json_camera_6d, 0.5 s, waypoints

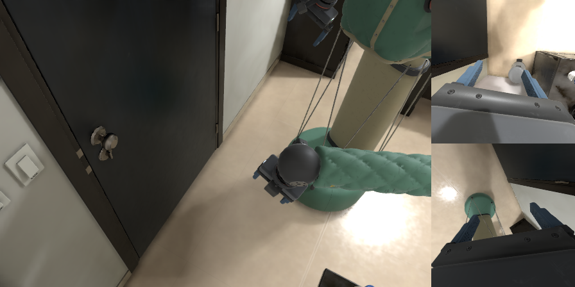R 290 -374 1154, -20 36 91, -67 -73 14, 110. L 145 115 926, -13 34 93, 74 66 -14, 85. Camera 1979, 0 -59 -81
{"right": {"position": [0.290, -0.374, 1.154], "rotation": [-0.713, 0.585, -0.387, -0.672, -0.728, 0.136], "gripper": 0.110}, "left": {"position": [0.145, 0.115, 0.926], "rotation": [0.664, -0.667, 0.337, 0.735, 0.664, -0.135], "gripper": 0.085}}

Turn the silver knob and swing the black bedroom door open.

{"right": {"position": [0.290, -0.375, 1.154], "rotation": [-0.713, 0.585, -0.387, -0.671, -0.729, 0.136], "gripper": 0.110}, "left": {"position": [-0.002, 0.072, 0.992], "rotation": [0.364, -0.911, 0.192, 0.837, 0.411, 0.362], "gripper": 0.085}}
